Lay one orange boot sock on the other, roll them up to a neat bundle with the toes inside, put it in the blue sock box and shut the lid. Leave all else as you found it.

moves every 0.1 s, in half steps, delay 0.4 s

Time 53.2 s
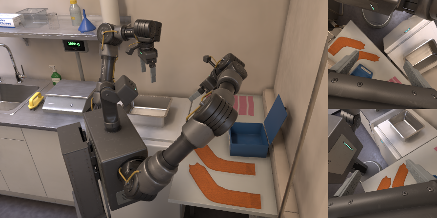C532 R535657523447573543560497580110e536620427 L479644544500600500459500591110e435607586

R619654423464560498500e540554478
R603652402460554495500e535552479
R586644388456546495500e531550478
R570632376455540492500e529546480
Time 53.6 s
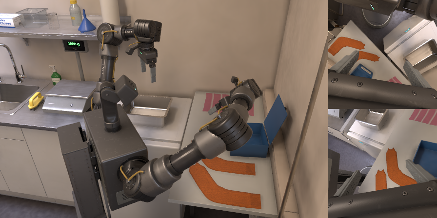C532 R562682521465576555590512542110e547630423 L479644544500600500459500591110e435607586

R552618374454532494500e526544485
R537602375456526495500e519538486
R525584383458522495500e517536487
R517566393462516496500e513530488
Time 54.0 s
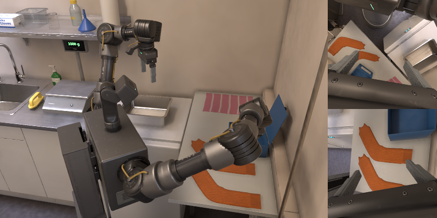C532 R581711502483589542599516505110e555641418 L479644544500600500459500591110e435607586

R509550412468510497500e510524492
R505536429474508496500e507518495
R502524451482506498500e507514497
R502512472490502500500
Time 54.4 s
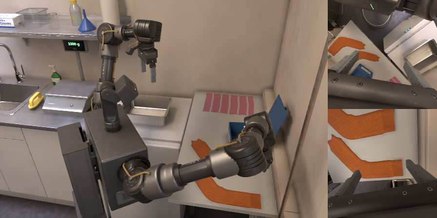C532 R588730478491598517598512484110e559650415 L479644544500600500459500591110e435607586

hold
R498500498498500500500
hold
hold
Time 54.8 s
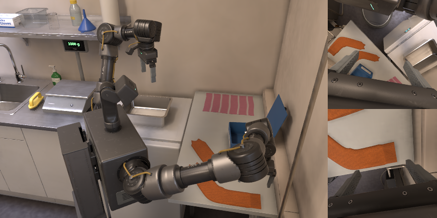C532 R589737465493600502597507478110e561654413 L479644544500600500459500591110e435607586

R500500500
hold
L499502494499496504500
R500500498 L497506487496490509500
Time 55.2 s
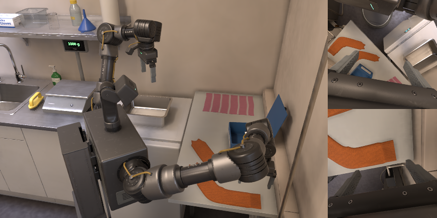C532 R589737465493600502597507477110e561654413 L479644544500600500459500591110e435607586

R500500500 L495512476494482517500e518504502
L493516468493474523500e524506503
L493520458492466529500e533506501
L495520448489458532500e537508500
L498522436490450539500
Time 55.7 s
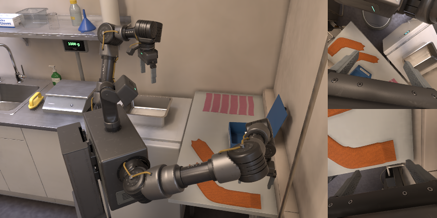C532 R589737465493600502597507478110e561654413 L479645542494600498454499589110e436607586

L504526427491442543500
L511530421494436546500
L523534415496428548500
L532538411500422549500e557522500
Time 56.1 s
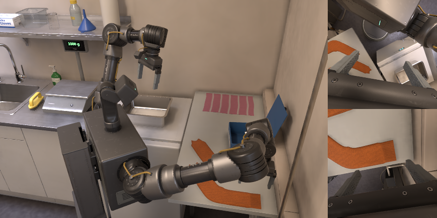C532 R589737465493600502597507477110e561654413 L478649532475596488432491573110e444609586

L544548411504418548500e557524500
L556560414510414547500e560528499
L567574418515410546500e564530498
L573588428521410543500e564534498
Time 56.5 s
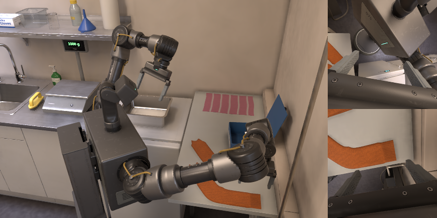C532 R589737465493600502597507478110e561654413 L480655518457586472414471542110e452611585

L578604443526410538500e564538498
L576616459532412533500e562540497
L575626477537414528500e560542495
L569632494540418523500e559544492
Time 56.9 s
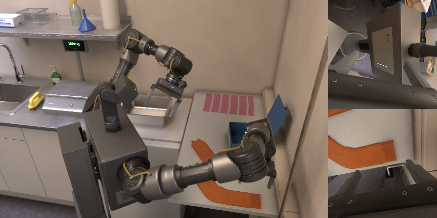C532 R589737465493600502597507478110e561654413 L493669500454573450423439481110e468618585

L561632513543424518500e555546493
L551630528545428512500e551546493
L542622542545436508500e547544492
L536612553545442502500e543542491
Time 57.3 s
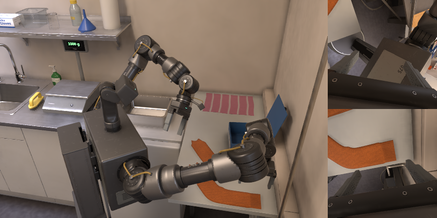C532 R589737465493600502597507478110e561654413 L507693494468578445462437432110e481627583

L530598558544450497500e541540490
L524584560540458494500e535538489
R498500498 L520570560536464494500e531536490
L516558557533470491500e526532491
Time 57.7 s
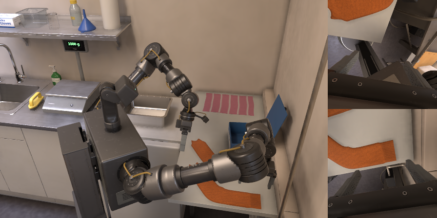C532 R589737465493600502597507478110e561654413 L516717501484590460502460408110e490636582

L514544550526476491500e523528491
L510532541523482491500e518522492
L507522532518488494500e514518493
L506514522513492495500e510512494
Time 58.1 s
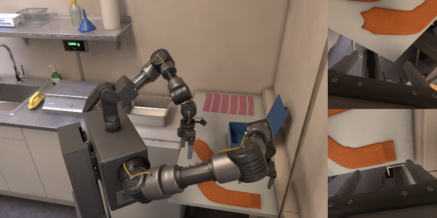C532 R589737465493600502597507478110e561654413 L520730511495597478523480405110e495642581

L504508511
hold
hold
R508508500500500500478 L507508504500500500478
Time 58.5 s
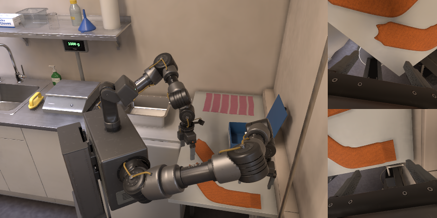C532 R589737465493600502597507478110e561654413 L522736519501600491533491406110e499647580

R518516500500500500460 L515516507500500500460
R525524499500500500460 L520524511500500500460
R524524501500500500460 L520524511500500500460
R520524500500500500460 L518524510500500500466
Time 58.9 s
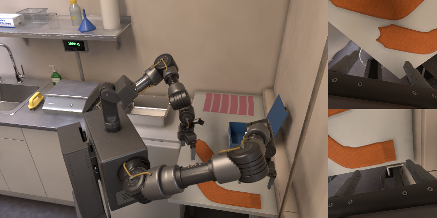C532 R589737465493600502597507478110e561654413 L523737520502600493534493406110e500648579

R519524498500500500460 L516524510500500500469
R519526498500500500472 L516526510
R519526498 L517526508
R519528498 L517528508
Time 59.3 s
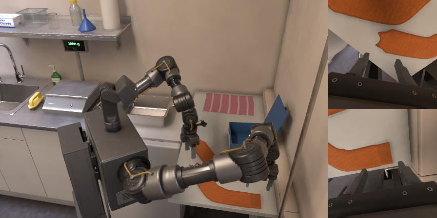C532 R594741465493600502597507477067e562657415 L527741521502600493534493406056e501651579

R517524498 L517524506
R510516500 L509516504500500498500
R504506501500500498500
hold
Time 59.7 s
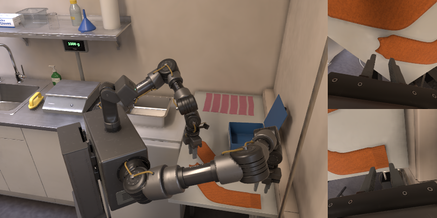C532 R597747464492600502597508477032e564660417 L530747523502600493534493406032e503655580

R498498500
hold
R500522502 L502524502
R499564504 L503566505
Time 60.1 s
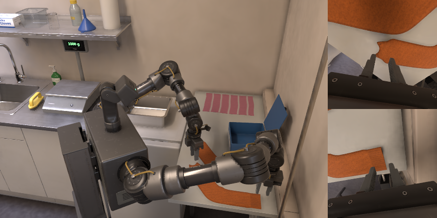C532 R599749464493600502597507477032e565662418 L532749524502600494534493406032e504658580

R499588504 L501586504
R502578502 L502574502
R500544502500500500494 L502544498500500500494
R494516501 L499518496
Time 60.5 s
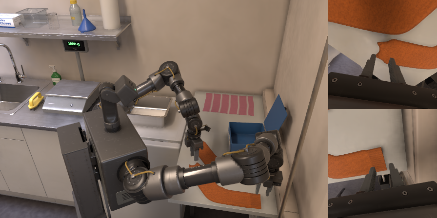C532 R599752464493600502597507477032e565663418 L532752524503600494534493406032e505658580

R485506501500500500468 L500508490500500500468
R479506504 L504508480e506498483
R484506501 L507506479e506498481
R492506498
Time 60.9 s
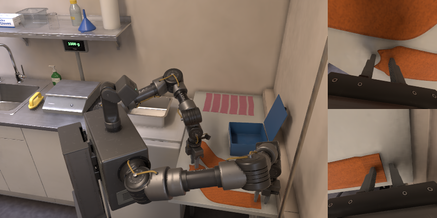C532 R599764465493600501597507477033e567671419 L532764524502600494534493406032e508668580

hold
hold
hold
R499466512 L501466513
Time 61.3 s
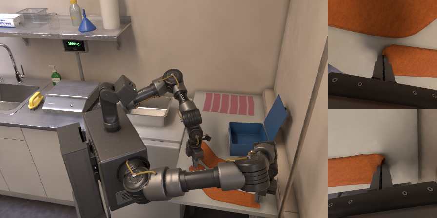C532 R596764465493600502597507477003e567671418 L533764521503600494534493406002e509668576

R501424525 L503426525
R501394541 L501396541
R497396553 L497398551
R498416573e484448572 L497416571
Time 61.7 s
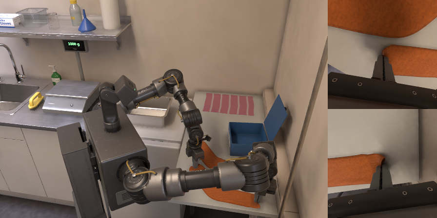C532 R596764465493600502597507477003e567671418 L533764521502600494534493406002e509668576

R503442591 L501442588500500500500
R506472606 L505470608
R506492612 L504492613e450492569
R504502613 L504502613
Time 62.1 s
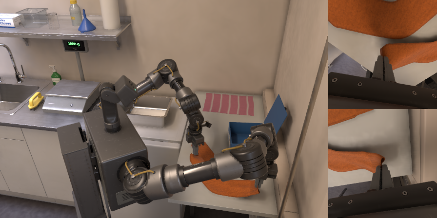C532 R596745474493600502597507477003e565662423 L533745530503600494534493406002e503657583

R503504607 L501504607
R501504572 L501502572
hold
hold
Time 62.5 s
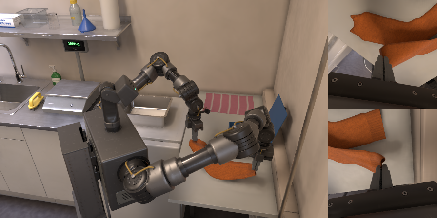C532 R597740497492600501597508477003e561659449 L534740553503600493534493406002e490652599

R502500492
hold
hold
hold
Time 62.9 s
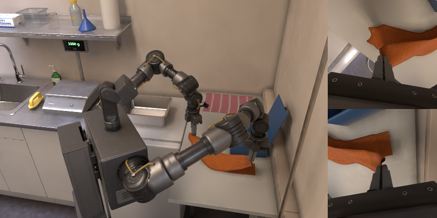C532 R597740506493600501597507477003e559661460 L534740562503600493534493406002e487653604

R499500504 L499502504
hold
hold
R500500498
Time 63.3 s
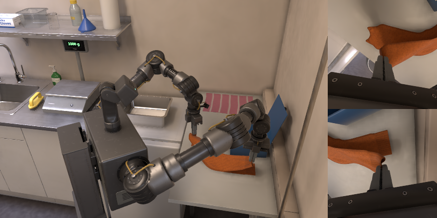C532 R597740506493600501597507477003e559661459 L534740562503600494534493406002e487652604

hold
hold
hold
R517538518 L517538518
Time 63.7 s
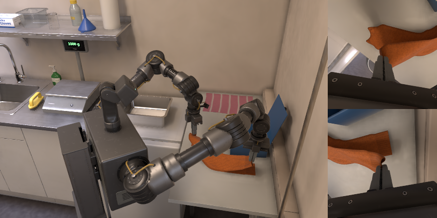C532 R597740506493600501597507477003e559661460 L534741562503600494534493406002e487653604

R533576538 L533576536
R537600545 L537600545
R531594537 L531594537
R516572520 L516570522
R507546508 L505544505e510526500
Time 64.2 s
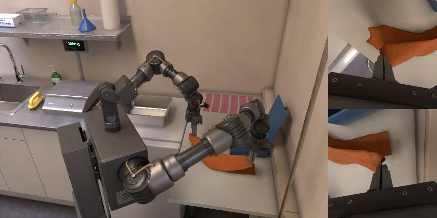C532 R598742506493600502597507477003e559663462 L535742563503600494534493406002e487654604

R502520498 L500520498
R502510500500500498527 L498510498500500500528
R508502500 L498502508
R512498501 L495498513
